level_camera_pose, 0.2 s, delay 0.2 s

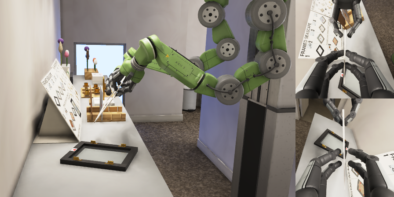R -133 288 1399, -27 49 -83, -84 -54 -5, 17, tips 18 -16 146, 18 16 147, -18 16 146, -18 -16 146. L -104 254 1293, -48 67 57, 84 55 5, 0, tips 18 6 145, 18 -7 146, -18 -6 146, -18 6 146. Base. Camera 510, 1 23 97, 100 -4 0
R467572600473549417416446495017t500500500i500500500m500500500r500500500 L474563573452567557584555505000t500500500i500500500m500500500r500500500 B500500500

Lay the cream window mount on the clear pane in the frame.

R468570603473550417416446495018t500499500m500501501r500499500 Lt500478486i500532478m500532478r500467477
